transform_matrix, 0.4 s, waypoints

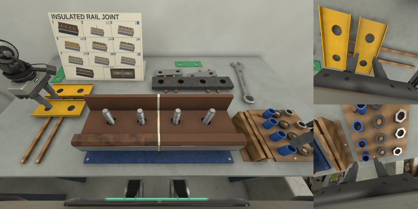R 238 -437 93, 0 0 -100, 0 -100 0, 46. L 421 424 69, 0 1 -100, -100 0 0, 40. Base. Head 0 53. Camera 114 0 443, 61 0 -80, 0 -100 0
right matrix: 1.000 0.004 -0.003 0.238 0.004 -1.000 0.003 -0.437 -0.003 -0.003 -1.000 0.093; gripper: 0.046
left matrix: 0.005 -1.000 0.003 0.421 -1.000 -0.005 0.007 0.424 -0.006 -0.003 -1.000 0.069; gripper: 0.040
base: 0.000 0.000 0.000
head: 0.000 0.921

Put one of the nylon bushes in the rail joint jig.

right matrix: 1.000 0.003 -0.005 0.235 0.003 -1.000 -0.004 -0.437 -0.005 0.004 -1.000 0.043
left matrix: 0.005 -1.000 0.003 0.421 -1.000 -0.005 0.007 0.424 -0.007 -0.003 -1.000 0.068
